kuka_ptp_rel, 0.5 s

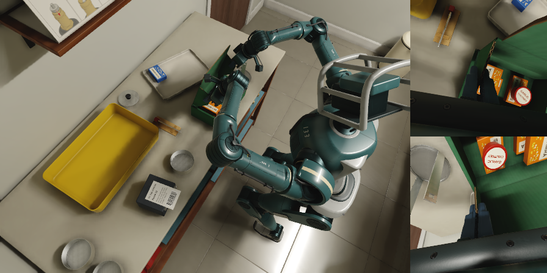R joints 107 40 -88 103 81 -88 68, 527 -155 178, 45 -1 -89, 8 100 3, 2. L joints 120 22 -106 101 -97 77 89, 523 60 164, 54 6 -84, 16 -99 3, 7. Torso joints 240. Base. Camera 199 660 1071, 22 -43 -88, -84 -54 5

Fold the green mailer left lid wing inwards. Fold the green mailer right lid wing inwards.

R: PTP_REL {A1 -2.06, A2 5.44, A3 -2.53, A4 15.62, A5 -15.96, A6 4.17, A7 12.08}
R: GRIP(0.2)
L: PTP_REL {A1 -0.51, A2 -2.71, A3 -8.73, A4 16.17, A5 -27.89, A6 2.86, A7 26.73}
L: GRIP(8.2)
